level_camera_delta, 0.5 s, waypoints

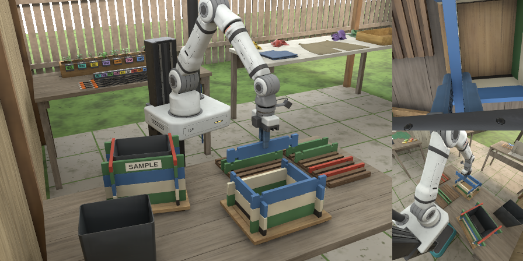R 228 621 1233, 0 100 0, 39 1 -92, 11. Base. Camera 880, -1 41 91, 100 3 0

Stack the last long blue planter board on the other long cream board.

R501532501500500500489 B500500500
